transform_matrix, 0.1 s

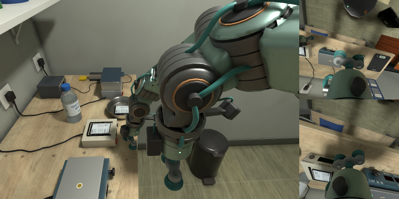R 607 -340 38, 20 0 -98, -51 85 -11, 40. L 515 -42 313, 0 0 -100, 0 100 0, 40. Camera 577 150 619, -7 -80 -60, -100 7 3
right matrix: -0.836 -0.511 0.199 0.607 -0.521 0.853 -0.003 -0.340 -0.169 -0.106 -0.980 0.038; gripper: 0.040
left matrix: -1.000 0.000 0.000 0.515 0.000 1.000 0.000 -0.042 0.000 0.000 -1.000 0.313; gripper: 0.040

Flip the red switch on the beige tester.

right matrix: -0.848 -0.490 0.204 0.607 -0.501 0.865 -0.002 -0.340 -0.175 -0.104 -0.979 0.020
left matrix: -1.000 0.000 0.000 0.516 0.000 1.000 0.000 -0.042 0.000 0.000 -1.000 0.313
